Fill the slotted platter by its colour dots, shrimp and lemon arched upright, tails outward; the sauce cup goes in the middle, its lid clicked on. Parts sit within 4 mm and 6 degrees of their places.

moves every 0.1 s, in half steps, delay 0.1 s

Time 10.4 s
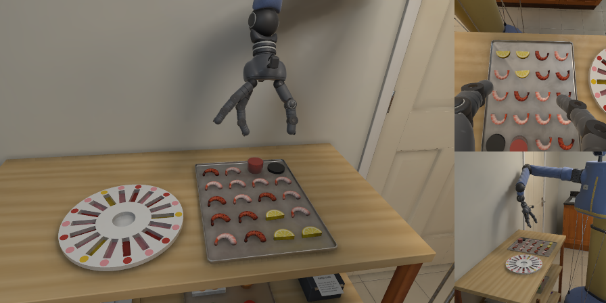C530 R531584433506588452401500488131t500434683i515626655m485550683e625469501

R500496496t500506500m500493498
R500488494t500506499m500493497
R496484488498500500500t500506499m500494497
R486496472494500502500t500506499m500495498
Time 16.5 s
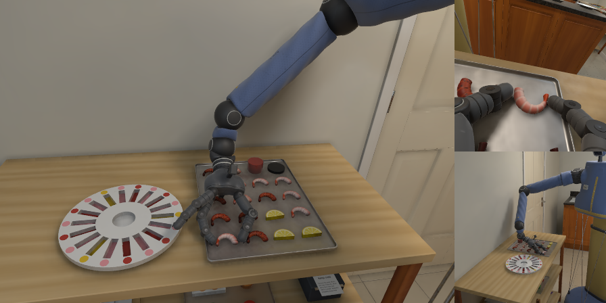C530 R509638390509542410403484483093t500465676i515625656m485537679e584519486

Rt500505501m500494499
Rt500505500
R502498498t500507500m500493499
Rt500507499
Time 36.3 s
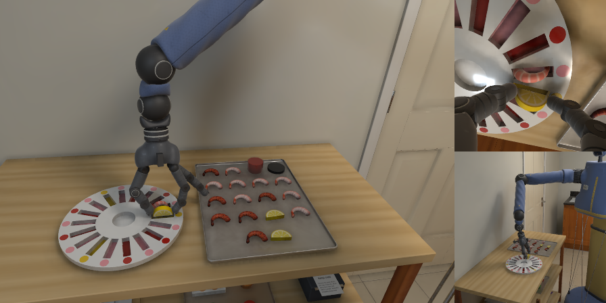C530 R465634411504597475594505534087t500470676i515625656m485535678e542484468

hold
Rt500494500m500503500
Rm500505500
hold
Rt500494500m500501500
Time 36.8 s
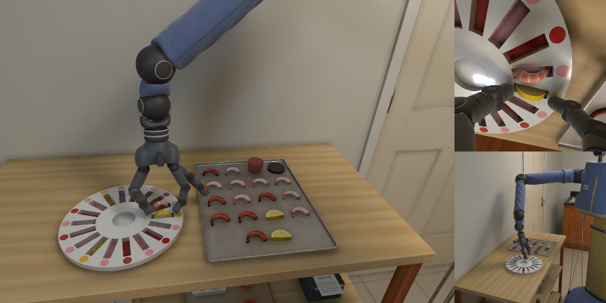C530 R465634411504597475594505534094t500465676i515625656m485539678e542484468

Rt500497500m500499500
Rt500499500m500498500
Rt500502499
hold
Rt500502499m500499500
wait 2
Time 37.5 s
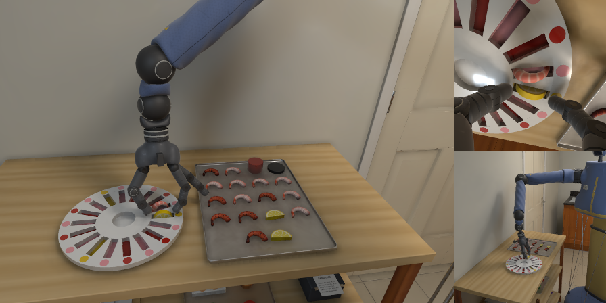C530 R465634410504597475594505534094t500464675i515625656m485537678e542484468

R504484496502504500500
R508468496506510500500e502478504
R516456494516530500500
R526452492526552498500
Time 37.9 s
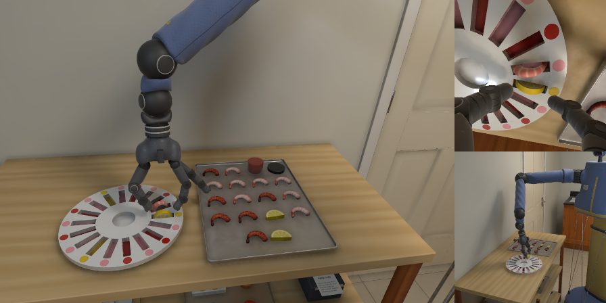C530 R466629410501598480597504524094t500465675i515625656m485537678e544480469

R532460490530566494500
R534474492532570490500e476506482
R532484492534572486500
R532490490534576480500
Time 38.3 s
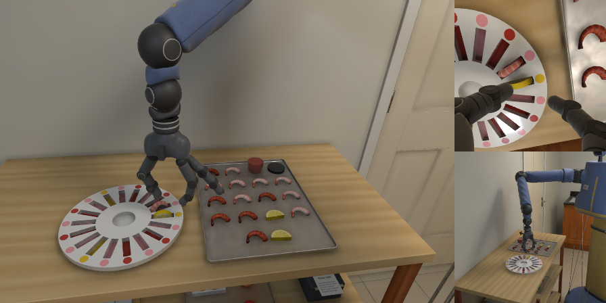C530 R472622410501600499598499480094t500465675i515625656m485537678e543478469

R534496490534580474500
R536498490530586466500e415498413
R538500494527592460500
R536498498523594456500e433500415
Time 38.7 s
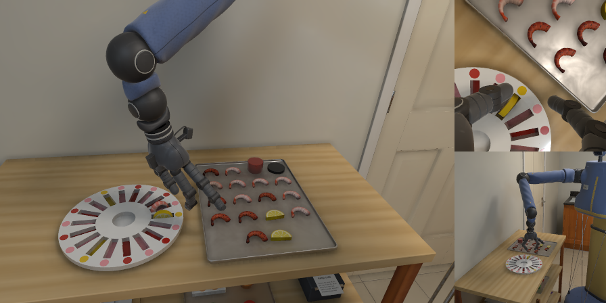C530 R481622409531594513560492420094t500465675i515625656m485537678e526481452

R540502499515592454500e447502431
R536498500505590454500e476532464
R542502503497592454500e504568502
R542504507489592456500e518552518
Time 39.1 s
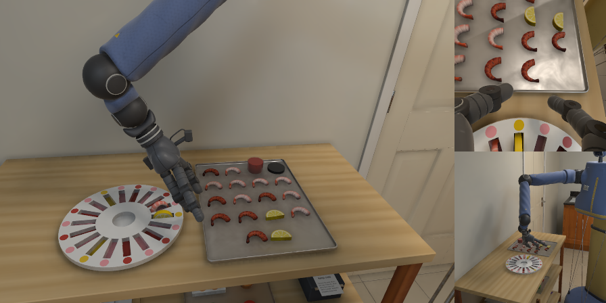C530 R490622409560578485492487401094t500465675i515625656m485537678e522485446

R546514505483592458500e537558542
R538512504478582466500e559556563
R536518502476568476500e575556575
R532520500478560482500e591564579
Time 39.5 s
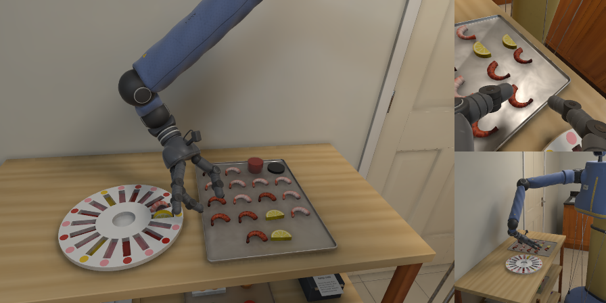C530 R498624409557560444439485422094t500465675i515625656m485537678e530493456

R528524500480554484500e603582575
R526532502480548488500
R520532500484536492500
R510524500
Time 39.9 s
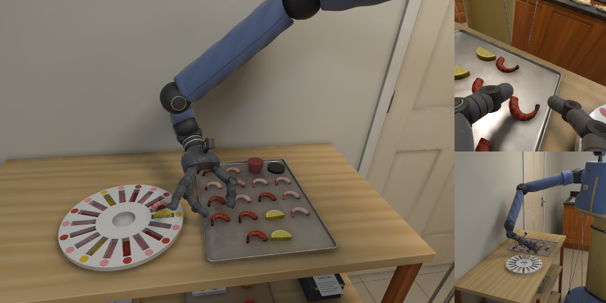C530 R503631409536544418413485453094t500465675i515625656m485537678e556512474

R502516496496506500500
hold
R502500496500502500500
hold
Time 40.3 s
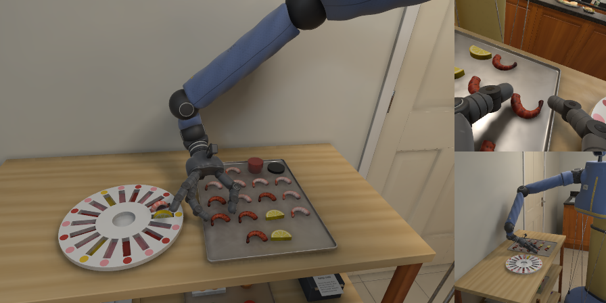C530 R503633408534542416411484456094t500465675i515625656m485537678e557515474

hold
R502498498500496502500
R502502496500490502500
R502504496500490500500
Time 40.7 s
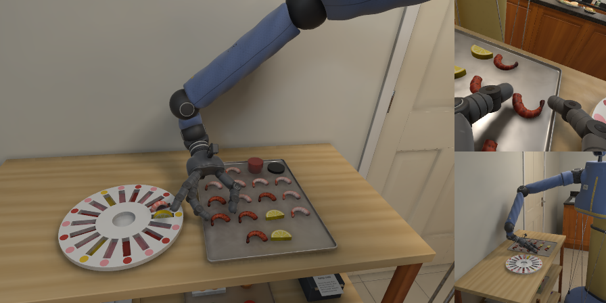C530 R504634409535542416412484455094t500465675i515625656m485537678e557514474

R502506496
R504508498
R508508500
R508506500
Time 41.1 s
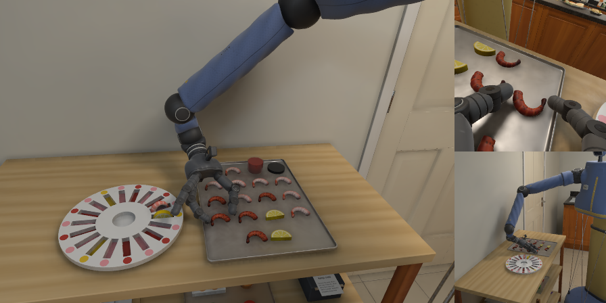C530 R504636409538542418414484452094t500465675i515625656m485537678e552514470

R508504498
R510504498
R510502500
R510502500
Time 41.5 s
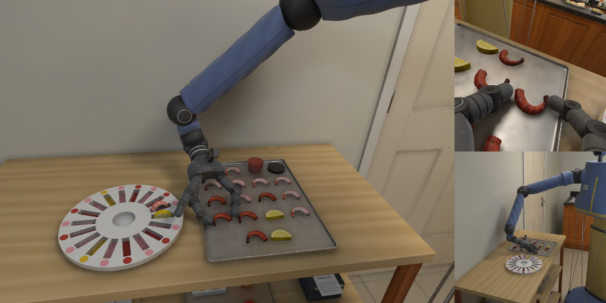C530 R506637409538542418414484452094t500465675i515625656m485537678e553515471

R508502500
hold
hold
R500498494502492500500m500499500
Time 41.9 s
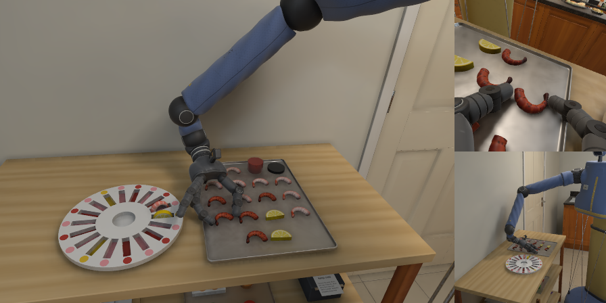C530 R506638410538542418414484452094t500465675i515625656m485537678e554515471

R496496494502486500500
R494498494502486500500m500498500
R496500496502488500500
hold
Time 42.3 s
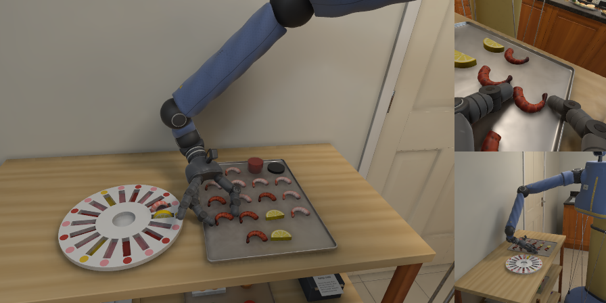C530 R505638410545543422419484444093t500465675i515625656m485536678e544512464

hold
hold
hold
Rt500505501
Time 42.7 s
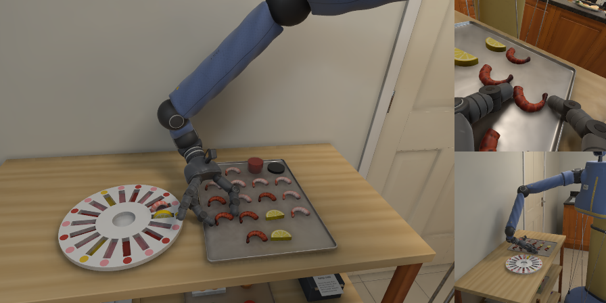C530 R505638410546543422419483443093t500465675i515625656m485536678e543512464

Rt500504501
Rt500504501
Rt500505500
Rt500506500
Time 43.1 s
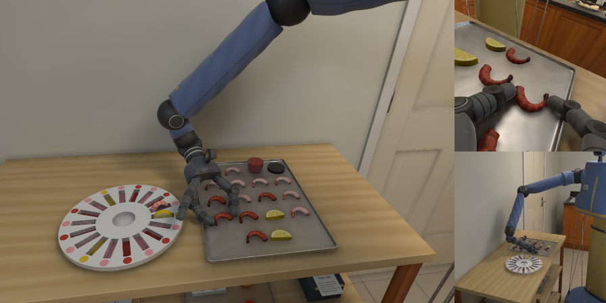C530 R505638410546543422419483443089t500469676i515625656m485536678e543512463

Rt500506499
Rt500507499
Rt500508498
Rt500508498m500499500
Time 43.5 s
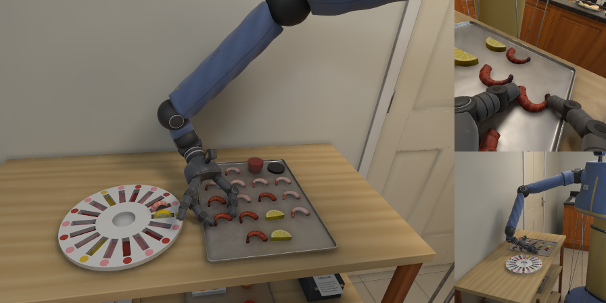C530 R506638410546543422419483443085t500473676i515625656m485537678e543512464

Rt500508498
Rt500508498
Rt500508498
Rt500508498
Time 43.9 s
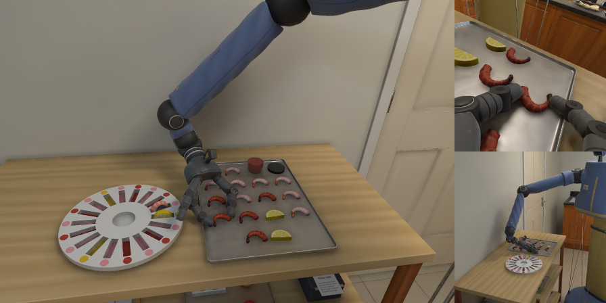C530 R506638410546543422419484443082t500478676i515625656m485540678e543512463

hold
R502496496t500507498
R502492496t500507498
R498480496502494500500
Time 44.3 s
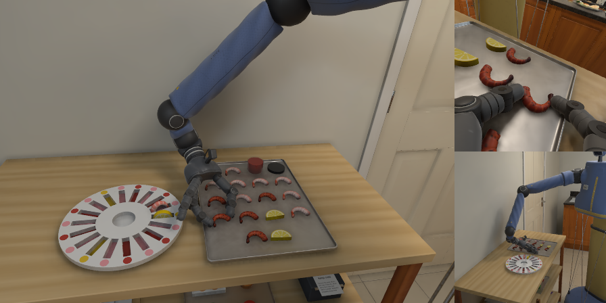C530 R506638410546543422419484443081t500480675i515625656m485542679e543512464

R492462496506482504500
R482452496510468510500t500504499
R474456496514454514500e399434409
R468460498516444516500e393436385
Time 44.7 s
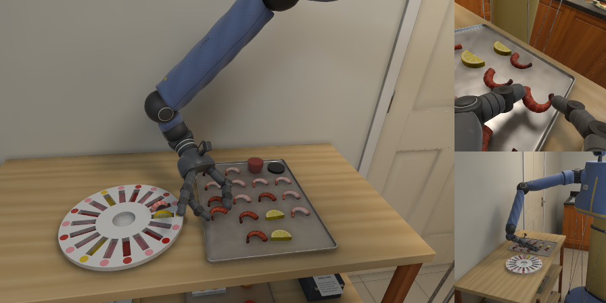C530 R502630410558551437435483426080t500481676i515625656m485542679e531499455

R462462498516432522500e396436377
R456464499516414530500
R452470501514402538500
R454478501507400540500e449408415
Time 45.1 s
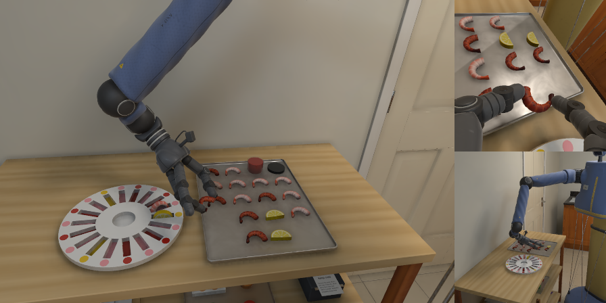C530 R494624412570567474481483403080t500481676i515625656m485542679e516486438

R454484503501398542500e471408442
R454490505493398542500e486408462
R454492507483398540500e510424504
R454492507476402536500e537462558
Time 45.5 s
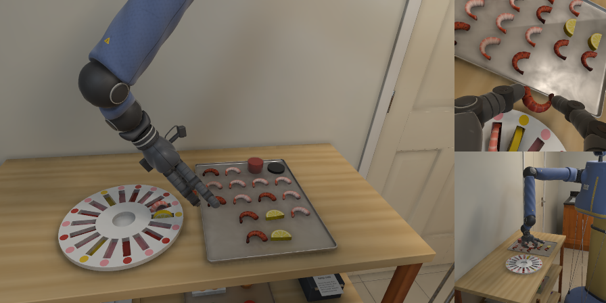C530 R482622415543588521564487424080t500481676i515625656m485542679e510461426

R454492509472404532500e551468579
R456492511468406526500
R456492509464410518500
R456494509462412512500
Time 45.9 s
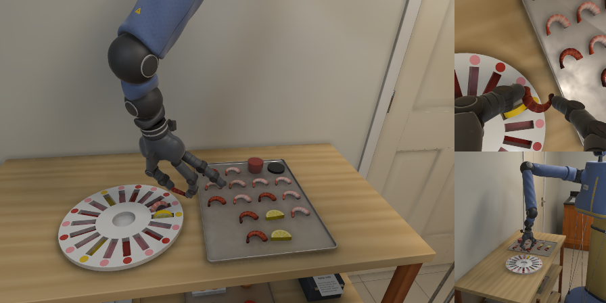C530 R472621418514597520597490478080t500481676i515625656m485542679e518455438

R456496511462414506500e533488542
R458502511464418500500e518502524
R456508511466420494500e506528516
R458514511468424490500e492550504
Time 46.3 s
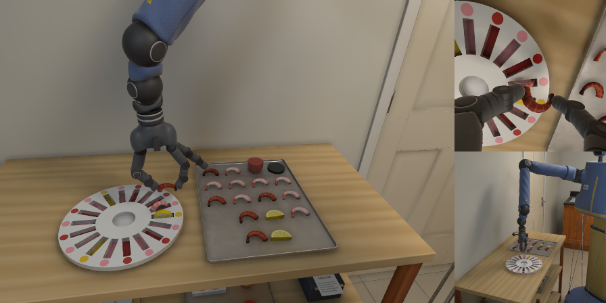C530 R463622420507600499590494542080t500481676i515625656m485542679e525451445

R458520511470428488500e474566484
R460522509474432486500e460578463
R470520504482446488500e461572457
R484514500490466494500e472556466
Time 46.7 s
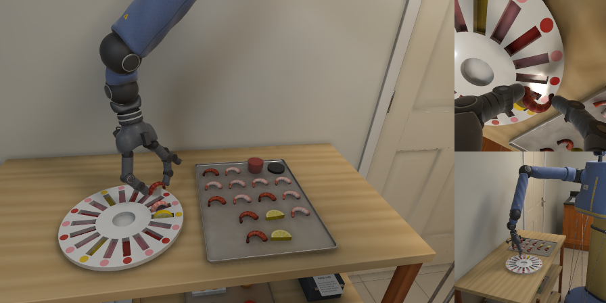C530 R453627423523596485553501585080t500481676i515625656m485542679e518466440

R494506498496484498500
hold
hold
hold
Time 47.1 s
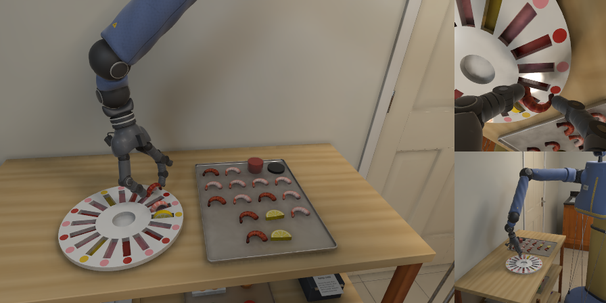C530 R453628423525596484547502588080t500481676i515625656m485542679e517468438

hold
hold
R502506494500500500500
R502514492498500502500e502532508
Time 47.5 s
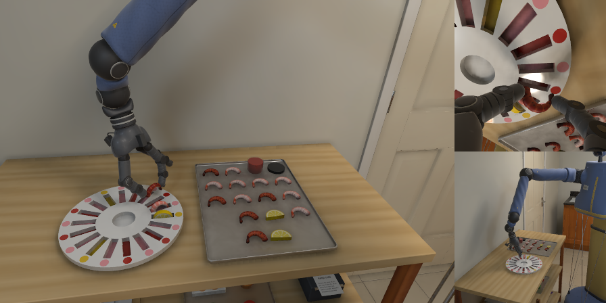C530 R452629423525596485547502588080t500481676i515625656m485542679e516469438

R502520490496500502500e504542512
R504522492496500502500e504542510
R504516494e504538506
R502506494500500502500e502526506
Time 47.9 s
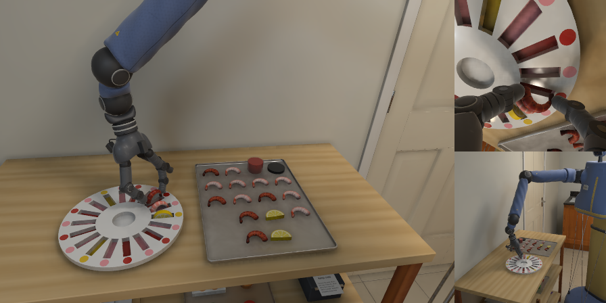C530 R453633422524595482547505588080t500481676i515625656m485542679e518474440

R502500496e500516502
Re498512498
hold
hold
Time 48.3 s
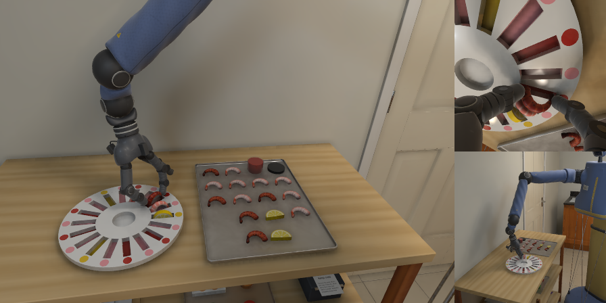C530 R453634421523596482547505588080t500481676i515625656m485542679e519476442

Rt500496499m500498499
Rt500497499
Rt500497499
Rt500496499m500497499
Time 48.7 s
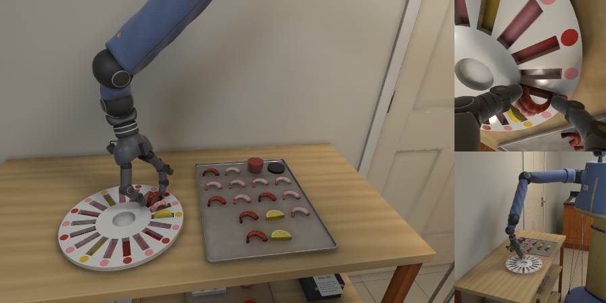C530 R453634421523596482547505588083t500477675i515625656m485541678e519476442

Rt500496499
Rt500494500
Rt500492501m500501500
Rt500491501
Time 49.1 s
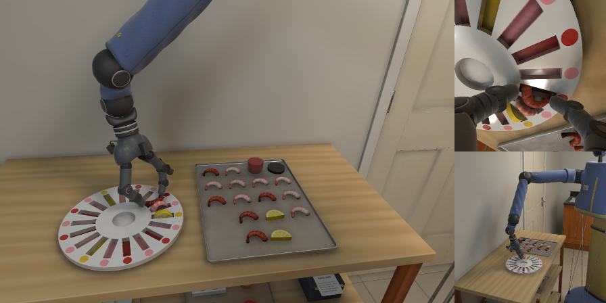C530 R453634421523596482547505588089t500471675i515625656m485539677e519476442

Rt500493501
hold
hold
hold
R502484496500506500500t500501500e506510508
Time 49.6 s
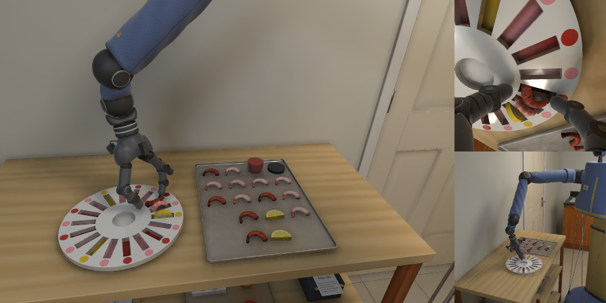C530 R453634421523596482547505588096t500464676i515625656m485540677e519476442

R504470496502514502500e522510532
R506460498504538504500e543506559
R510458496506564504500e561510577
R510464494508584506500e573514583
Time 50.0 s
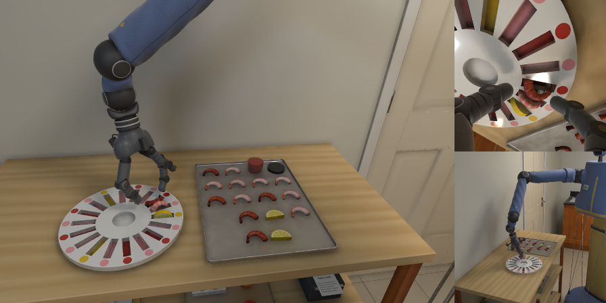C530 R453629421519596481559504581095t500465676i515625656m485540677e525476450

R512478492510592506500
R510488490510594504500e565546565
R508490490510592502500e553548549
R508494490510592500500
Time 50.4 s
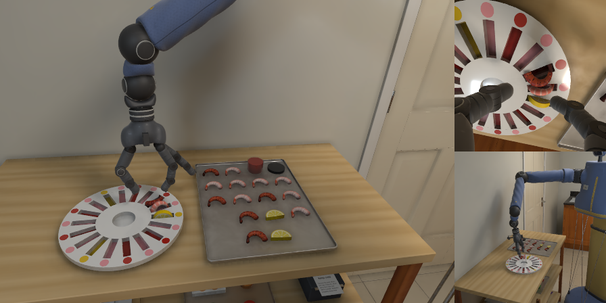C530 R455624420500598482598503520095t500465676i515625656m485540677e543482469

R508494488510592498500
R510496490510592496500
R508494490510592494500
R508498490510592492500e482524484
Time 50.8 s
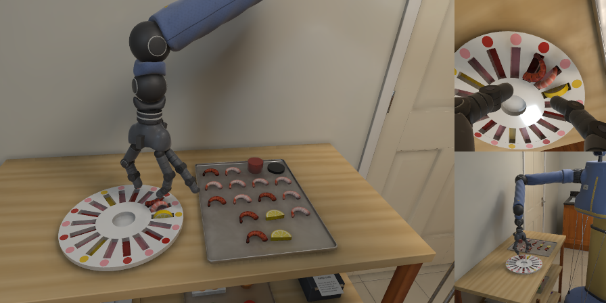C530 R456623419493599492588503453095t500465676i515625656m485540677e547489472

R506502490508592490500e476526478
R506508490508594490500e472530474
R506510492506580490500
R504508494504556492500
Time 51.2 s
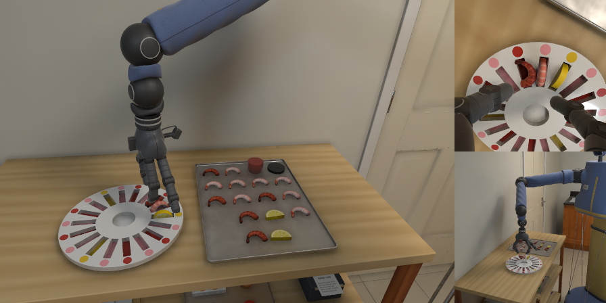C530 R458624418496600501545503411095t500465676i515625656m485540677e544493468

R504504494502532496500
R502500496
hold
R500496498500500500500
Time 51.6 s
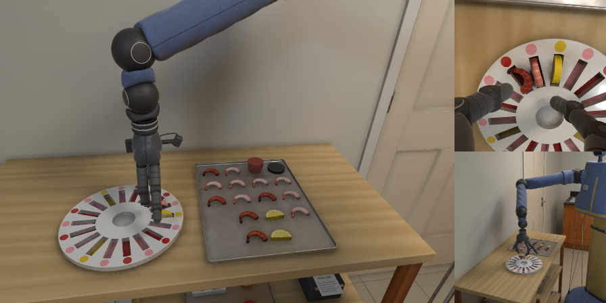C530 R458626417501600503518503402095t500465676i515625656m485540677e542496466

hold
Rt500506500m500497501
R502498498
Rt500506500m500497501
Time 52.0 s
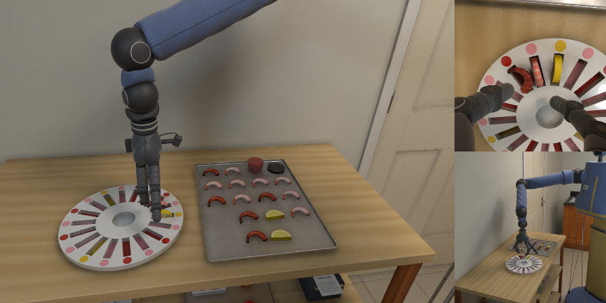C530 R458626417501600503518503402092t500468676i515625656m485539678e542496466

Rt500506500m500497501
Rt500506500m500497501
Rt500506500m500497501
Rm500497501
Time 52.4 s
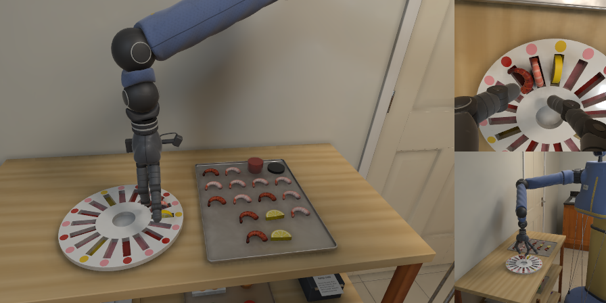C530 R458626417501600503518503402082t500476676i515625656m485535679e542496466

Rt500502500m500496501
Rm500496500
Rt500499500m500495500
Rt500499501m500495500
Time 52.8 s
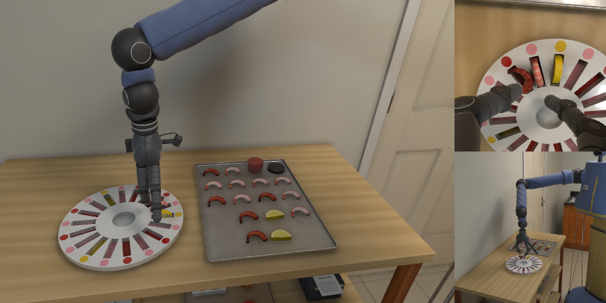C530 R458626417501600503518503402078t500478676i515625656m485532680e542496466

Rm500495500
Rm500495500
Rt500499500m500494499
Rm500494499
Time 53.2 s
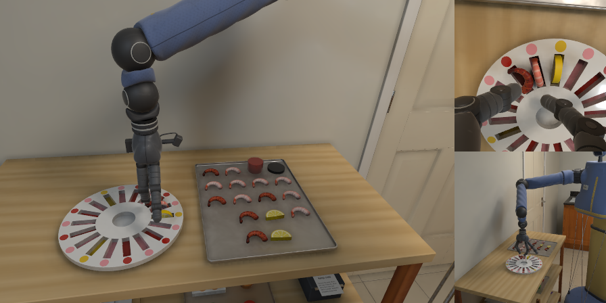C530 R458626417501600503518503402076t500477677i515625656m485526680e542496466

Rm500494499
Rm500495499
Rm500495499
Rm500495499
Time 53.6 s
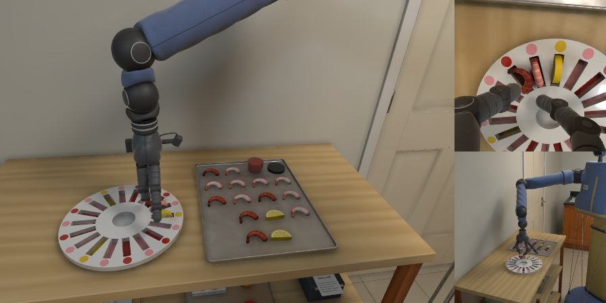C530 R458626417501600503518503402073t500476676i515625656m485518679e542496466

hold
hold
hold
hold
R502482496t500476500i500435523m500527500
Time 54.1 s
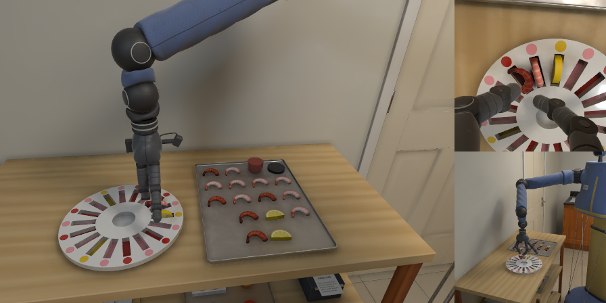C530 R458626417501600503518503402072t500476676i515625656m485515678e542496466

R504464496t500468500i500432521m500537500
R512444500500508498500t500465499i500451512m500535501
R528432504500520494500t500470499i500495500m500537499e504448510
R552434509500536488500t500472500i500517500m500531499e504422510
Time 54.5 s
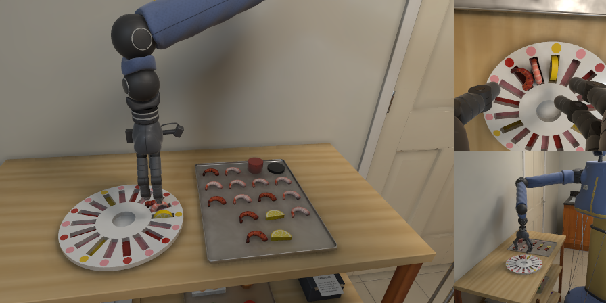C530 R460618418501600503514503401093t500442677i515563678m485551679e543493468

R572440515498550482500t500473500i500524500m500527499e508406512
R590450521496562480500t500483501i500519500m500519500e528420522
R596454523494568478500i500510500m500511500e542438531
R602460525490568478500t500495499i500503500m500508499e567470549
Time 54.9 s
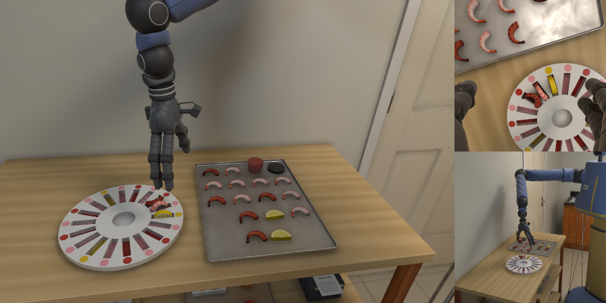C530 R479605422515599497469501405152t500411677i515590678m485586679e550472474

R600456527488570480500t500496499e589496559
R602460527486570480500t500497499e609514567
R600460525484568482500e621516566
R596460523482564486500m500501500e631500562
